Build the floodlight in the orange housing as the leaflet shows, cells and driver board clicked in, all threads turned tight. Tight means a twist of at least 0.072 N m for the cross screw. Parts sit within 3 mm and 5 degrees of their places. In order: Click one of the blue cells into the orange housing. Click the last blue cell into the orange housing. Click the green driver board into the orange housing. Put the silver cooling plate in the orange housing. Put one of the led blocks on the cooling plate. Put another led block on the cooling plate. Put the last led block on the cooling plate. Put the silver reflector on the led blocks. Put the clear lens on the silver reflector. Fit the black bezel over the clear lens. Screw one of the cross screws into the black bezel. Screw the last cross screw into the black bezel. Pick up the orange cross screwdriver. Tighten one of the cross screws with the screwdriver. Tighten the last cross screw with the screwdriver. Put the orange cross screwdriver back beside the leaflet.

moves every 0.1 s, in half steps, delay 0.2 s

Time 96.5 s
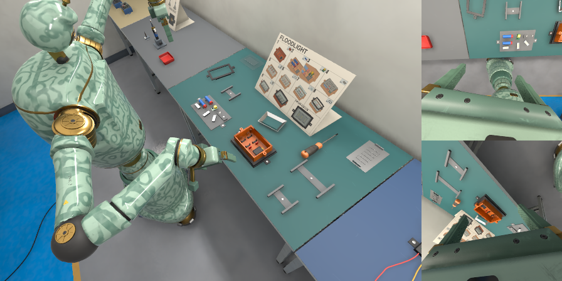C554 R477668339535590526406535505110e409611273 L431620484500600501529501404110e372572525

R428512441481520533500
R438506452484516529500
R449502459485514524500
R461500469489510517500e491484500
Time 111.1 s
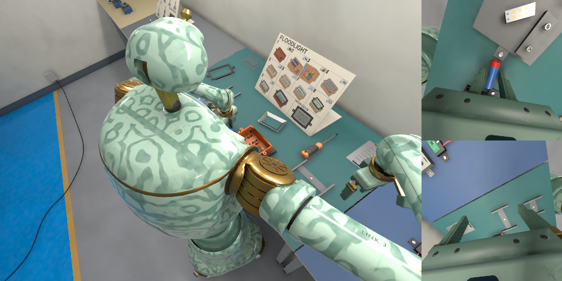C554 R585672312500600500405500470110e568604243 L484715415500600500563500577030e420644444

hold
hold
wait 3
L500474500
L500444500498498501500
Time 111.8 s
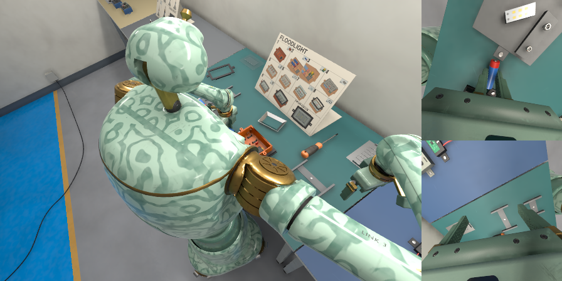C554 R585672312500600500405500470110e568604243 L484715415500600500563500577017e420644444

L503420496498488501500
L506410490500474500500
L511430483501448502500
L519458476499424503500
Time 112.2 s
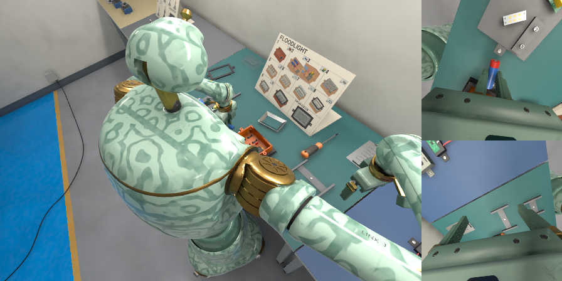C554 R585672312500600500405500470110e568604243 L484707415500600500562500579017e420638447

L522480473498412501500
L520494473500412500500
L520498473500412500500
L522498473499412498500
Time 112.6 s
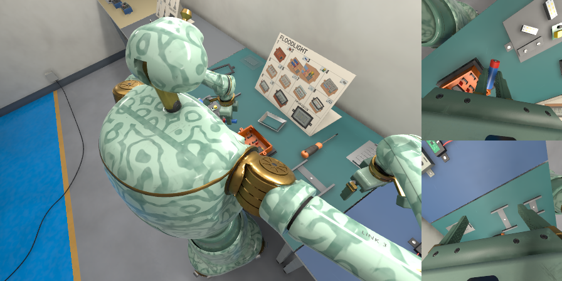C554 R585672312500600500405500470110e568604243 L487694411500600500522500598017e427631449

L523498474499412498500
L521500475500414500500
L520500473500412500500
L519500472500412500500e535498490
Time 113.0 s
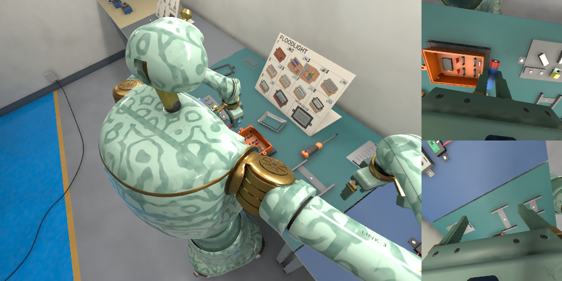C554 R585672312500600500405500470110e568604243 L492694404500600499449501586017e435629448

L520498473500412500500
L520498473499412498500
L521498475499414498500
L521500475500412500500
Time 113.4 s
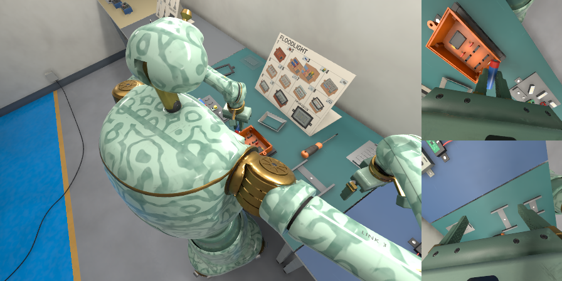C554 R585672312500600500405500470110e568604243 L497694398500600500406500535017e444628446

L520506473500414500500
L518516474500422500500
L512532484500448500500
L505540493499474498500
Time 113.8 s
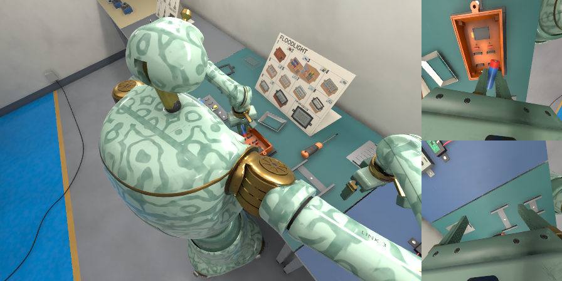C554 R585672312500600500405500470110e568604243 L502695393500600500404500471017e452625443

L499526498
L500508500
L499500498500500500500
hold
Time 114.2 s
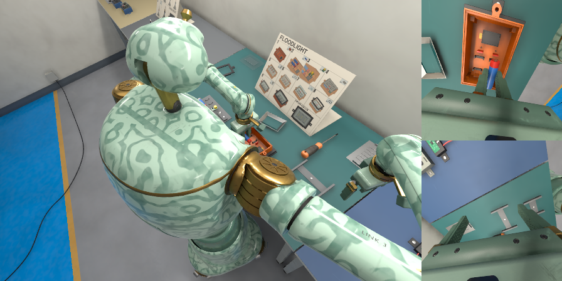C554 R585672312500600500405500470110e568604243 L503701391500600500415500447017e454629441

hold
L496518502
L493536504
L495540503
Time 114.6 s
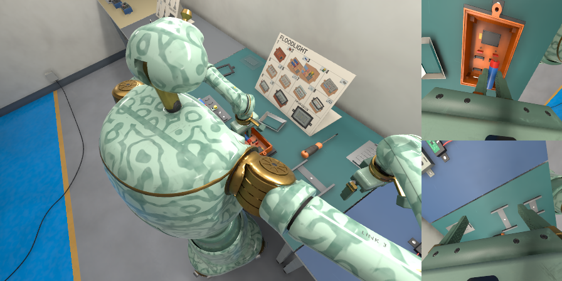C554 R585672312500600500405500470110e568604243 L503702391500600500415500447017e454629441

L498538501
L500528500
L500518500
L498516501
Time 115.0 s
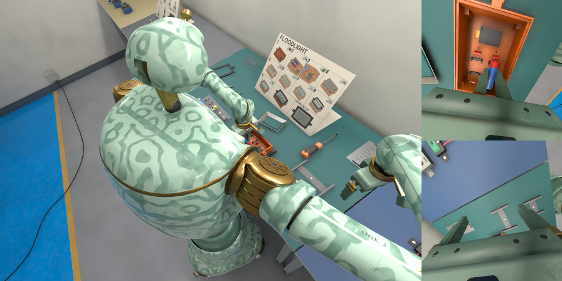C554 R585672312500600500405500470110e568604243 L502710391500600500415500447017e453635439

L498514501
hold
hold
L498506501
L498500501
